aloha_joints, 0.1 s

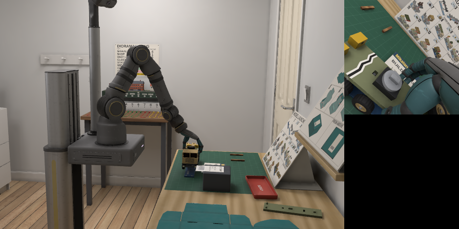R joints -40 23 -7 133 -113 19 144, 408 173 75, 0 0 -100, 100 0 0, 55, tips 13 5 105, 17 73 106, 3 73 105. Torso joints 586. Base. Camera 513 -1632 566, -11 98 -17, 99 11 1
[-0.694, 0.405, -0.116, 2.322, -1.979, 0.327, 2.516, 0.68, 0.013, 0.005, 0.105, 0.017, 0.073, 0.106, 0.003, 0.073, 0.105, 0.586, 0.000, 0.000, 0.000]

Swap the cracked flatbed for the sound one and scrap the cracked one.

[-0.758, 0.435, -0.147, 2.203, -1.667, 0.305, 2.230, 0.50, 0.014, 0.024, 0.103, 0.017, 0.064, 0.106, 0.003, 0.066, 0.104, 0.586, 0.000, 0.000, 0.000]
